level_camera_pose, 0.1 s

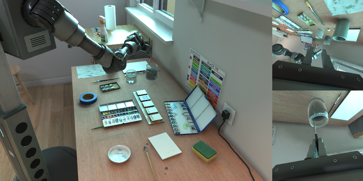R 94 577 1395, 51 70 49, -70 2 71, 6. L -357 564 1505, 79 47 -40, 41 9 91, 26. Base. Camera 786, 0 53 85, 100 0 0
R523644599551570549430502571006 L411641626579547460541509591026 B500500500

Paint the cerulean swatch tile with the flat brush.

R518646586554570547433502574000
